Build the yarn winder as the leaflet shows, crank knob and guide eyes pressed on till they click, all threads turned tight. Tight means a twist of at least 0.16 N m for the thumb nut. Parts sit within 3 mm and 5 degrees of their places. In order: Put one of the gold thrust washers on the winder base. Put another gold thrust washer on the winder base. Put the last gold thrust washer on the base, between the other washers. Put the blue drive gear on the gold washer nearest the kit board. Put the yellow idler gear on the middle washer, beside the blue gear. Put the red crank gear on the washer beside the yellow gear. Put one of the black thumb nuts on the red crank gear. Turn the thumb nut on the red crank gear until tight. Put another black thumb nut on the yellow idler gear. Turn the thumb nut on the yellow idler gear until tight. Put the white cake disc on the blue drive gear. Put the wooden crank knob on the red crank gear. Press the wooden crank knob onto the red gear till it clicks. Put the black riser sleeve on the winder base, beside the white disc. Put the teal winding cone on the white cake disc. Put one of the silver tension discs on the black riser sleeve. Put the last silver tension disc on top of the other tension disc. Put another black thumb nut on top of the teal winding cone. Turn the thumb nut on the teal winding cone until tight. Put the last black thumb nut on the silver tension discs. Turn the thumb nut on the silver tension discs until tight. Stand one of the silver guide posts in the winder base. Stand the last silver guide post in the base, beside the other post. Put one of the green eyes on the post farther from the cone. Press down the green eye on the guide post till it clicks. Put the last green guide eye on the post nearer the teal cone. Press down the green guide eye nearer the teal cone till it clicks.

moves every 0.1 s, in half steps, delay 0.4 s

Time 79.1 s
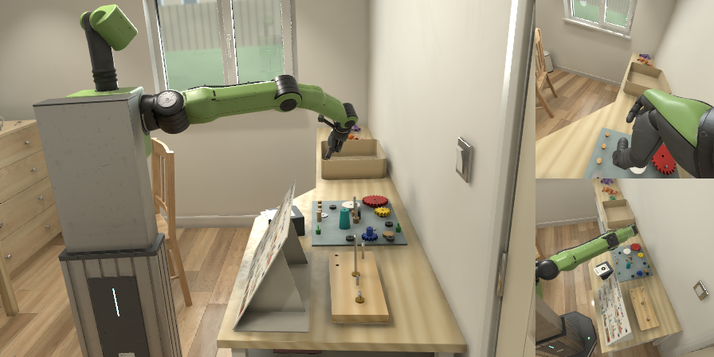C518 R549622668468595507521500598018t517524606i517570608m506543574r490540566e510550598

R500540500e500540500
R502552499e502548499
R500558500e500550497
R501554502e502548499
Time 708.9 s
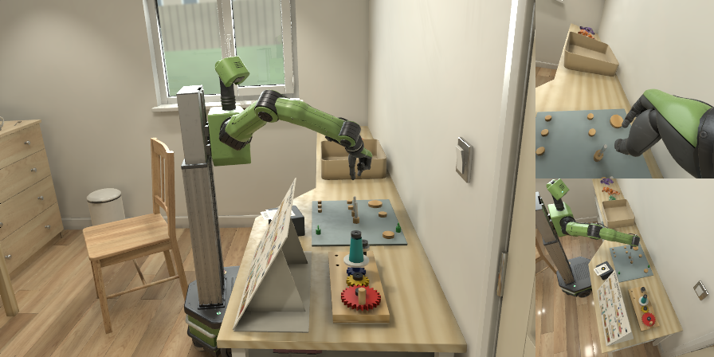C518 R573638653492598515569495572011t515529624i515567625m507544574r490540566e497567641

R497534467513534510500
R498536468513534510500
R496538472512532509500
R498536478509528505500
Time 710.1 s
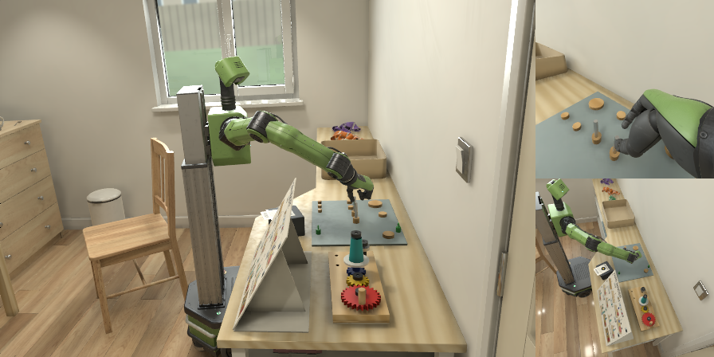C518 R572654638493590542597497523012t515528624i515566626m507544574r490540567e490582631

R497548505500516500500
R497546505500516500500
R497540505500516500500
R499530506499514498500
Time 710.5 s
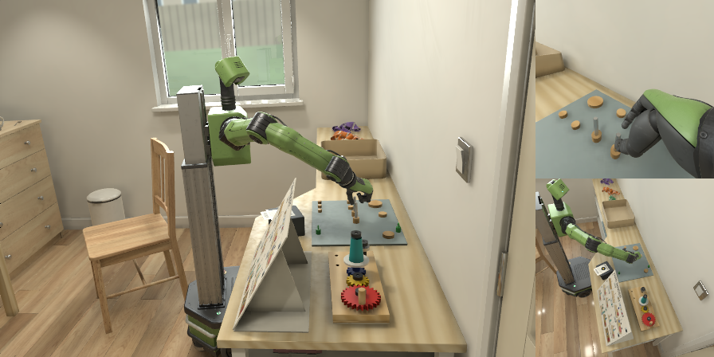C518 R572658639494591542598497519012t515528624i515566626m507544574r490540567e490583630

R498522504500510500500
R500512503500506500500
hold
hold
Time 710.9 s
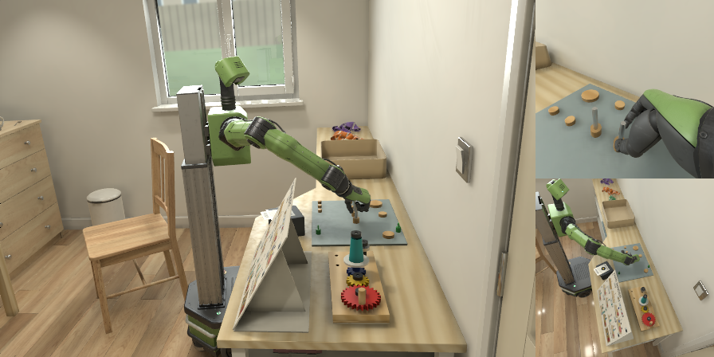C518 R571668640500591543600497507012t515528624i515566626m507544574r490540567e488587628

Rt500504500i500495500
Rt500505500i500494500
Ri501494500
R500500500t500504500i501494500
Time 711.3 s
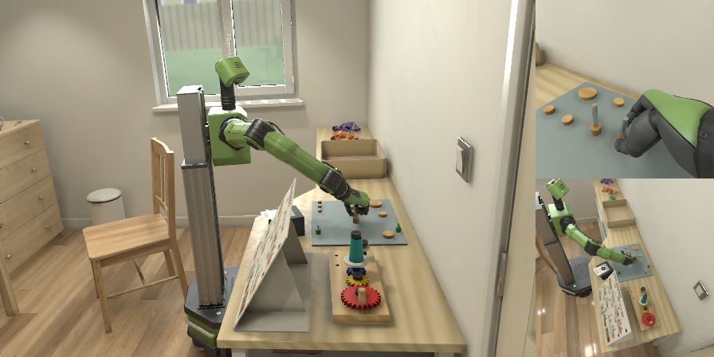C518 R571670641501591543600497504012t515528624i515566626m507544574r490540567e488587628

Rt500504500i501494500
Ri501494500
Rt500500499i500496499
Rt501505498i501494497m500500499r500500499
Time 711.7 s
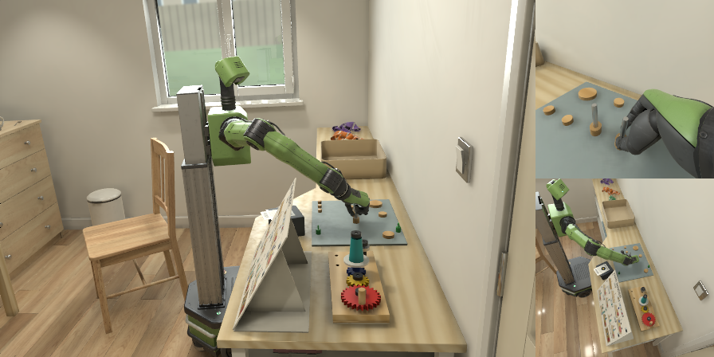C518 R571670641501591542600497505003t515533624i516559626m507544574r490540567e488587628

Rt501510497i502490496m500500497r500500497
Rt501514496i502488495
R500498500m500500497r500500497
R500494500500496500500m500500497r500500497
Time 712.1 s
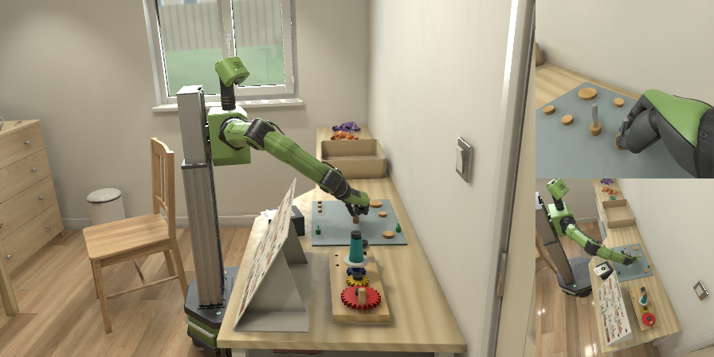C518 R571670641501591542600497505001t515533624i516555626m506544574r490540567e488587628

R500488500500494500500t502512496m500500497r500500497
R503480500500490500500m500500497r500500497
R501476502500490500500
R503470500500488500500m500500497r500501497
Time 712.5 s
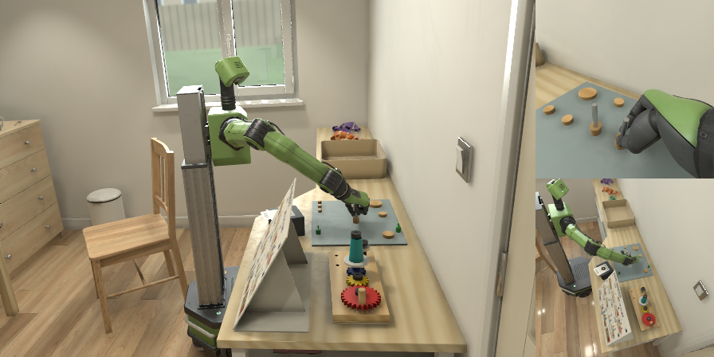C518 R571670641501590543600497505000t515535624i516555625m507544571r490540563e487587628

R500470500500486500500
R500478500m500500497r500501498
R500490500500496500500
Rm500501497r500501499
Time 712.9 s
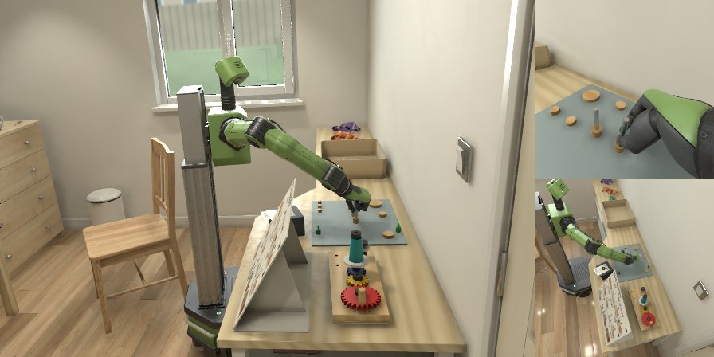C518 R571666641498591542599497511000t515535624i516555625m507544568r490540560e488586629

hold
hold
Rr500501499
hold
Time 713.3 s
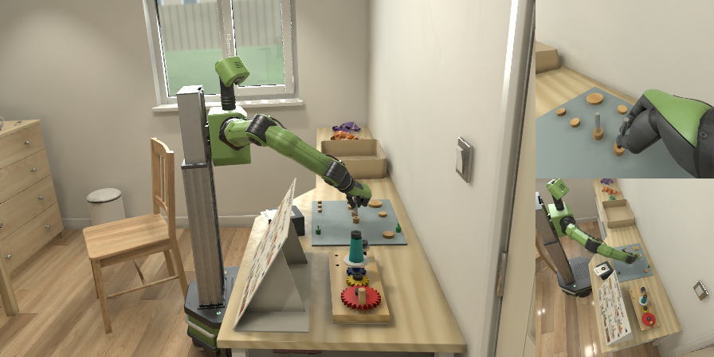C518 R571662640496591542599497517000t515535624i516555625m507544564r490542557e489584630

R498502501
hold
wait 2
R515486480498508491500
R530472461495518484500
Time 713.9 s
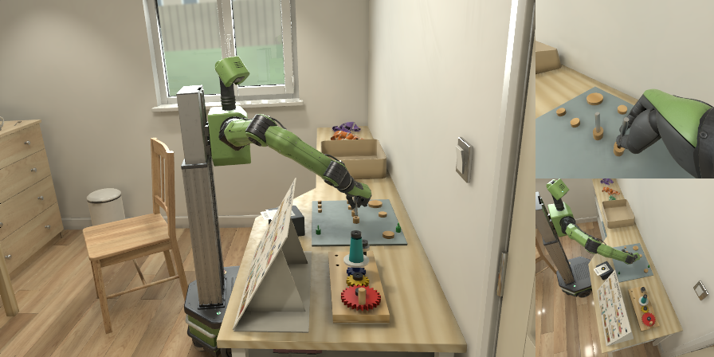C518 R571662641496590542599497517000t515535624i516555625m507545563r490543556e489584629

R538464448494526479500
R538466445494530477500
R535472444494530477500
R531476442493532478500
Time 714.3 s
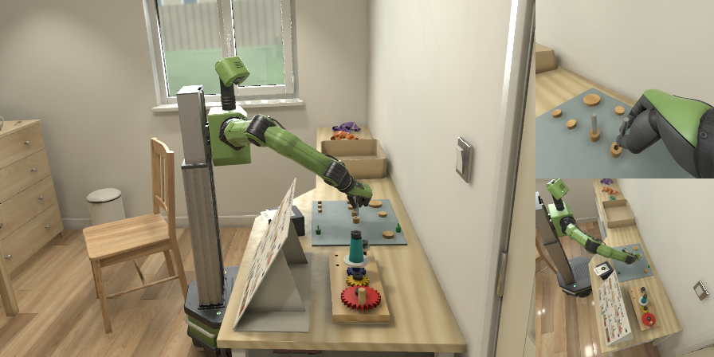C518 R573661638500591541599493513000t515535624i516555625m507545563r490543556e489585629

R527480443492532481500
R524484446492532481500
R519486450492532481500
R516488449492534481500
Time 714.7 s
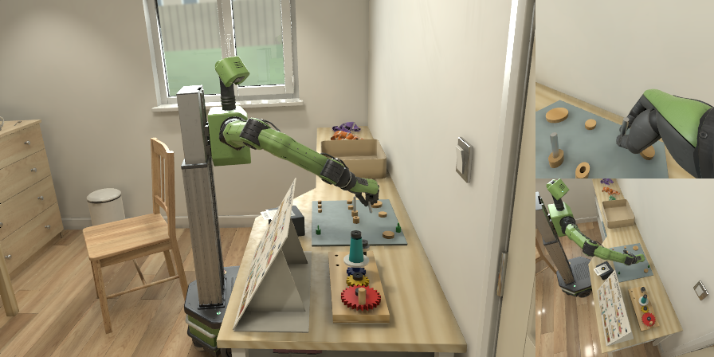C518 R581654626522591535597478494000t515535624i516555625m507545563r490543556e484586627

R512490450494534482500
R506490452494534482500
R501492453495534484500
R496492452495536484500
